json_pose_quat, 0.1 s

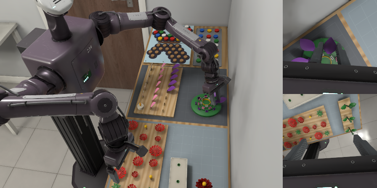R 442 -308 377, 0 0 -100, 0 -100 0, 110. L 626 300 102, 26 -16 -95, -44 -90 4, 30. Base. Camera 756 -654 1191, -35 59 -73, 91 40 -11
{"right": {"position": [0.442, -0.308, 0.377], "rotation": [0.000, -1.000, 0.000, 0.001], "gripper": 0.110}, "left": {"position": [0.626, 0.300, 0.102], "rotation": [0.052, 0.963, -0.218, 0.148], "gripper": 0.030}, "base": [0.000, 0.000, 0.000]}

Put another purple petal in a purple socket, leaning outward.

{"left": {"position": [0.638, 0.300, 0.096], "rotation": [0.050, 0.960, -0.231, 0.149], "gripper": 0.026}}
